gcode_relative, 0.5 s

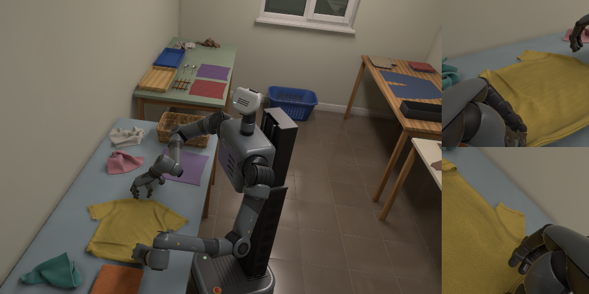R 510 -103 874, -1 -1 -100, 96 -28 0, 36, tips 17 20 124, 26 73 125, 6 73 124, -15 74 121. L 544 244 871, -33 -42 -85, -78 63 -1, 0, tips 16 -39 124, 24 -50 125, 6 -51 126, -13 -48 120. Base. Camera 692 1213 2098, -33 -75 -57, -94 34 9

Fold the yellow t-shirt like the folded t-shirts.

T1 G91 G1 X41.9 Y10.3 Z10.7 A0.0 B0.2 C-2.0 S36.3
